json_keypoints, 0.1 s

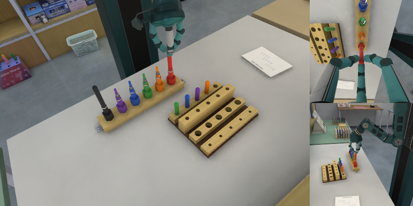R 327 -100 172, 0 0 -100, -86 52 0, 13, tips 0 -15 152, 13 8 152, -13 7 152. Camera 746 -411 546, -56 31 -77, 59 80 -11
{"arm": {"points": [327.2, -100.6, 291.8, 341.4, -108.9, 171.7, 312.7, -91.6, 171.8], "thumb": [0.0, -14.9, 152.1], "index": [13.5, 7.8, 152.1], "middle": [-12.7, 7.3, 152.4]}}

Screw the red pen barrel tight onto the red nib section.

{"arm": {"points": [327.4, -100.4, 291.5, 335.6, -106.3, 171.5, 319.0, -94.0, 171.6], "thumb": [0.0, -8.2, 149.1], "index": [5.1, 2.9, 147.1], "middle": [-3.8, 2.4, 147.4]}}
